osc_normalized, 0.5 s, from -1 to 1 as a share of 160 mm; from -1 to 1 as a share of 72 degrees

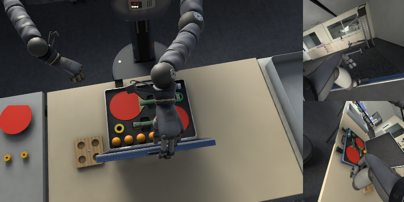R 416 -328 147, 17 0 -99, 33 94 6, 0, tips 25 49 82, 16 53 126, 6 44 76, -10 40 71, -22 39 65. L 824 -22 379, 47 -24 -85, -88 -24 -42, 42, tips 15 -18 124, 24 -75 125, 7 -75 125, -10 -40 66, -22 -39 59. Base. Camera 985 -53 1138, -39 3 -92, 13 99 -2

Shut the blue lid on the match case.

[0.000, 0.000, 0.000, 0.000, 0.000, 0.000, 1.00, -0.009, -0.011, -0.006, 0.006, -0.023, -0.006, 0.000, 0.000, 0.000, -0.001, 0.003, -0.018, -0.001, 0.001, -0.016, -0.046, -0.004, -0.183, -0.003, 0.000, 0.000, 0.12, 0.000, 0.000, 0.000, 0.000, 0.000, 0.000, 0.000, 0.000, 0.000, 0.000, 0.000, 0.000, 0.000, 0.000, 0.000, 0.000, 0.000, 0.000]
